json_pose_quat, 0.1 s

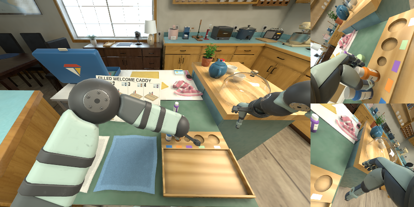R 450 -380 996, -1 0 -100, 92 -38 0, 81, tips 13 -10 103, 18 89 104, 3 90 105, -11 90 102. L 442 -133 876, 0 1 -100, -92 39 1, 47, tips 13 -9 104, 17 -69 106, 3 -69 106, -11 -69 102. Base. Head 0 42. Camera 137 -3 1374, 74 0 -67, 0 -100 0
{"right": {"position": [0.450, -0.380, 0.996], "rotation": [0.001, -0.831, -0.556, 0.002], "gripper": 0.081, "thumb": [0.013, -0.010, 0.103], "index": [0.018, 0.089, 0.104], "middle": [0.003, 0.090, 0.105], "ring": [-0.011, 0.090, 0.102]}, "left": {"position": [0.442, -0.133, 0.876], "rotation": [0.001, -0.552, 0.834, 0.004], "gripper": 0.047, "thumb": [0.013, -0.009, 0.104], "index": [0.017, -0.069, 0.106], "middle": [0.003, -0.069, 0.106], "ring": [-0.011, -0.069, 0.102]}, "base": [0.000, 0.000, 0.000], "head": [0.000, 0.734]}

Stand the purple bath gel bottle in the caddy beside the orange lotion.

{"right": {"position": [0.465, -0.364, 0.992], "rotation": [0.002, -0.820, -0.572, 0.002], "thumb": [0.013, -0.006, 0.104], "index": [0.018, 0.084, 0.105], "middle": [0.003, 0.085, 0.105], "ring": [-0.011, 0.085, 0.102]}, "left": {"position": [0.442, -0.133, 0.899], "index": [0.018, -0.069, 0.106]}, "head": [0.002, 0.733]}
